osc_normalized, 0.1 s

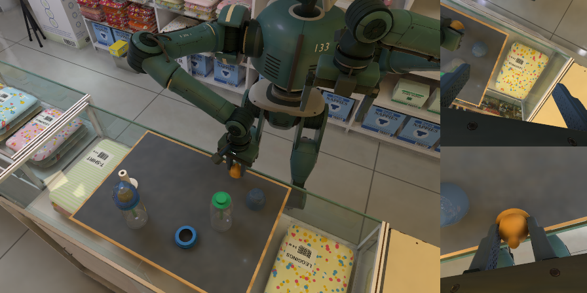R 382 -105 68, 0 0 -100, -27 -96 0, 36. L 373 96 363, 1 -1 -100, 0 100 -1, 110. Base. Camera 898 -12 817, -61 -17 -77, -27 96 0

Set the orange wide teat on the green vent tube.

[0.063, -0.003, 0.130, 0.000, 0.000, 0.000, 0.44, 0.000, 0.000, 0.000, 0.000, 0.000, 0.000, -1.00, 0.000, 0.000, 0.000]
